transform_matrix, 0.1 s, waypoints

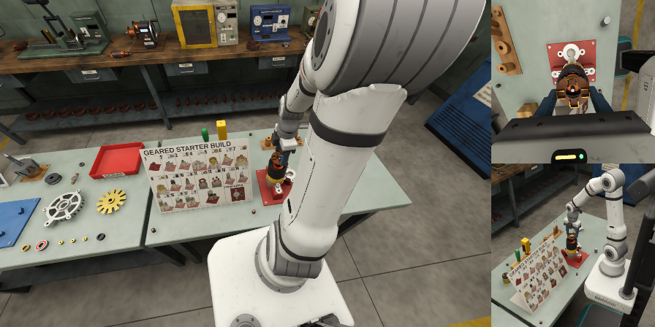R 395 -118 234, 0 0 -100, -99 10 0, 63. Base. Head -15 53. Camera -6 131 782, 58 -16 -80, -26 -97 0
matrix: -0.104 -0.995 0.003 0.395 -0.995 0.104 -0.001 -0.118 0.000 -0.004 -1.000 0.234; gripper: 0.063
base: 0.000 0.000 0.000
head: -0.261 0.926

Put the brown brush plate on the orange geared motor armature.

matrix: -0.104 -0.995 0.002 0.395 -0.995 0.104 -0.001 -0.118 0.001 -0.002 -1.000 0.213; gripper: 0.053
head: -0.259 0.925
